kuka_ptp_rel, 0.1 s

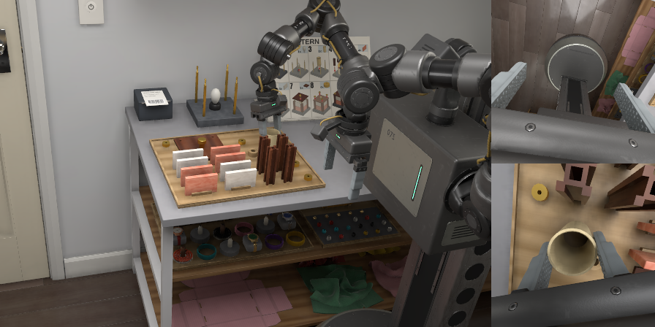R joints 2 116 -7 132 -63 30 22, 286 -454 92, -11 24 -97, 92 40 0, 50. L joints 161 15 -122 117 -45 56 -165, 370 112 307, 0 0 -100, 0 -100 0, 110. Torso joints 570. Base. Camera 967 1039 982, -32 -79 -52, -94 33 8

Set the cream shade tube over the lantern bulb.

R: PTP_REL {A1 0.69, A2 0.64, A3 0.19, A4 -0.07, A5 -0.17, A6 1.08, A7 0.05}
R: GRIP(44.8)
L: PTP_REL {A1 0.00, A2 0.02, A3 0.01, A4 0.05, A5 0.01, A6 -0.03, A7 0.03}
